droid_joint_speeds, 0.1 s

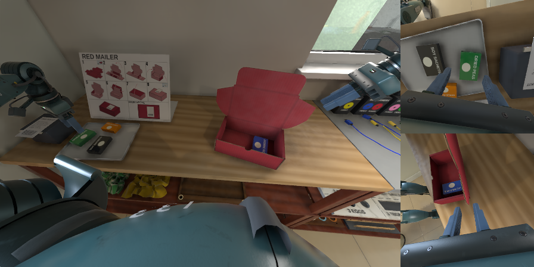R joints 97 38 -84 56 121 -91 -67, 584 -221 209, -2 55 -83, 100 -2 -4, 26. L joints 123 103 -115 85 -97 97 -23, 293 639 81, 0 0 -100, 11 99 0, 67. Torso joints 366. Base. Head 21 46. Camera 105 28 445, 65 25 -72, 35 -94 0

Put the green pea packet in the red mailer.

[0.00, 0.00, 0.00, 0.00, 0.00, 0.00, 0.00, 0.77, -0.02, -0.02, -0.04, -0.05, 0.03, -0.05, 0.02, 0.39, 0.000, 0.000, 0.000, 0.00, 0.00, 0.00]
